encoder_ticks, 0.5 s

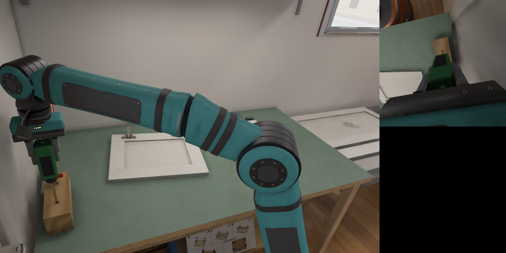R joints -50 15 71 0 93 53, 543 576 1057, 1 0 -100, 6 100 0, 42. Base. Camera -115 524 1512, 75 -43 -50, -45 -89 8
1477,2223,2851,2044,3109,2656,42,0,0,2048

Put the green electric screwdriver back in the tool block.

1477,2217,2927,2044,3040,2657,32,0,0,2048
